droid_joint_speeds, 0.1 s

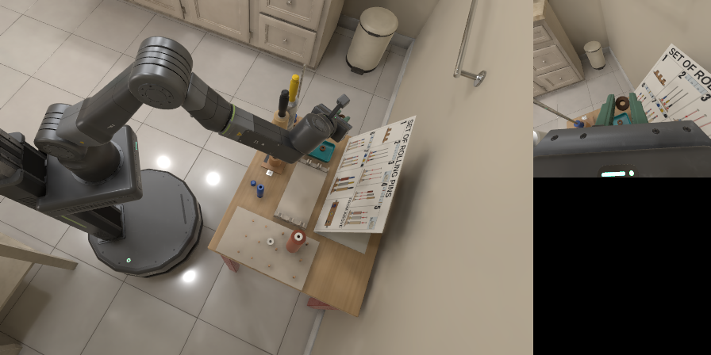R joints 19 57 66 -107 -43 -103, 829 -91 311, 69 45 -57, 55 -84 0, 23. Torso joints 486. Base. Camera 454 -541 1092, 13 36 -92, 97 -24 4

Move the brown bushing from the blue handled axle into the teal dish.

[-0.04, 0.42, -0.12, -0.09, -0.11, -0.30, 0.83, 0.000, 0.000, 0.000, 0.00]
